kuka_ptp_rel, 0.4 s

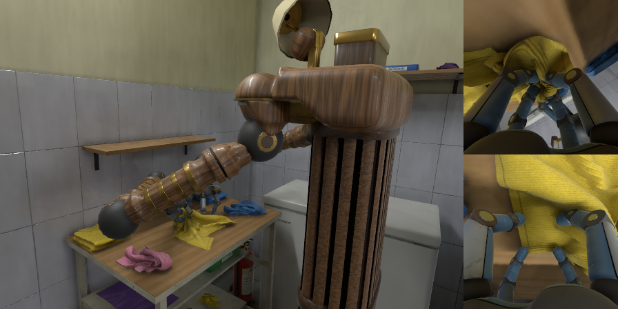R joints 41 73 -101 106 71 -85 22, 626 -128 31, -1 -1 -100, 71 71 -1, 82, tips 0 -51 179, 50 0 179, 0 51 178, -51 0 179. L joints 48 60 -96 105 -97 59 52, 627 -9 59, 1 -64 -77, 100 1 0, 12, tips 0 17 179, 16 0 179, 0 -14 180, -17 0 179. Torso joints 328. Base. Camera -290 898 592, 57 -80 -17, -81 -59 3

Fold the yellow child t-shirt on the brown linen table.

R: PTP_REL {A1 -0.04, A2 -0.42, A3 -0.34, A4 -0.36, A5 -0.46, A6 0.29, A7 -0.16}
R: GRIP(81.9)
L: GRIP(0.0)
